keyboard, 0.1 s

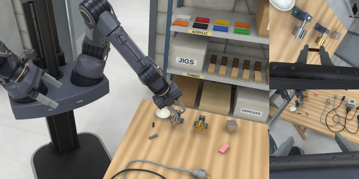R -266 596 775, 74 67 6, 11 -4 -99, 110. L 191 782 908, 59 80 2, 79 -59 15, 29. Camera 904, 0 60 80, 100 0 0

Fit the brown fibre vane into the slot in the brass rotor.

L> d5 r1 k3 q3 j1 x29
